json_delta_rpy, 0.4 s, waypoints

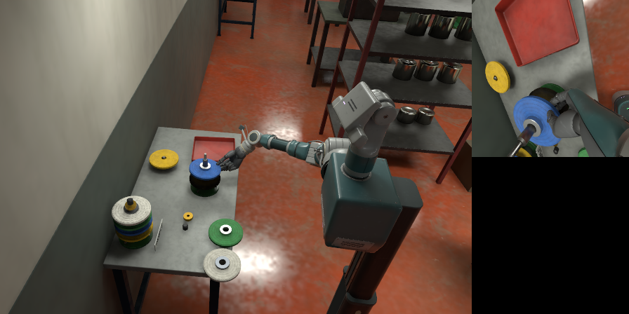R 501 -538 135, 82 55 -17, 2 -32 -95, 8, tips 20 59 114, 22 85 127, 3 79 127, -10 40 66, -21 39 60. Base. Camera 321 766 1246, 6 -78 -63, -99 -12 6

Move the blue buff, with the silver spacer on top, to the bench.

{"arm": {"position": {"x": 0.1, "y": 7.5, "z": 113.3}, "rotation": {"roll": -2.6, "pitch": 3.5, "yaw": 0.3}, "grip": 0.00, "thumb": {"thumb_x": 2.1, "thumb_y": 19.1, "thumb_z": -17.0}, "index": {"index_x": -0.2, "index_y": -13.9, "index_z": -0.3}, "middle": {"middle_x": 0.5, "middle_y": -10.9, "middle_z": -2.2}, "little": {"little_x": 0.4, "little_y": 0.5, "little_z": -0.3}}}
